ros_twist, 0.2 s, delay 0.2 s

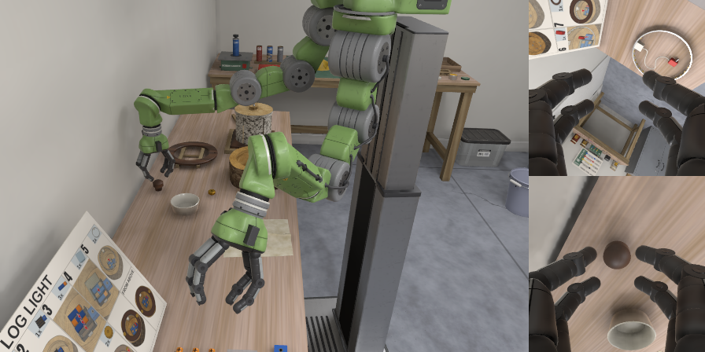R 624 -169 65, 0 1 -100, -87 -50 0, 38, tips 18 -27 146, 18 27 146, -18 27 146, -18 -27 146. L 406 621 252, 36 46 -81, -87 -14 -47, 51, tips 18 33 147, 18 -33 147, -18 -33 147, -18 33 147. Base. Camera 390 1162 779, -9 -87 -48, -100 9 3

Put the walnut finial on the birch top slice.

right_twist: {linear: {x: -0.004, y: 0.001, z: -0.065}, angular: {x: 0.00, y: 0.00, z: 0.00}}
right_gripper: {position: 0.035}
right_thumb: {thumb_x: 0.000, thumb_y: -0.023, thumb_z: 0.011}
right_index: {index_x: 0.000, index_y: 0.040, index_z: 0.016}
right_middle: {middle_x: 0.000, middle_y: 0.035, middle_z: 0.015}
right_ring: {ring_x: 0.000, ring_y: -0.041, ring_z: 0.013}
left_twist: {linear: {x: 0.000, y: 0.000, z: 0.000}, angular: {x: 0.00, y: 0.00, z: 0.00}}
left_gripper: {position: 0.051}
left_thumb: {thumb_x: 0.000, thumb_y: 0.000, thumb_z: 0.000}
left_index: {index_x: 0.000, index_y: 0.000, index_z: 0.000}
left_middle: {middle_x: 0.000, middle_y: 0.000, middle_z: 0.000}
left_ring: {ring_x: 0.000, ring_y: 0.000, ring_z: 0.000}
cmd_vel: {linear: {x: 0.000, y: 0.000}, angular: {z: 0.00}}
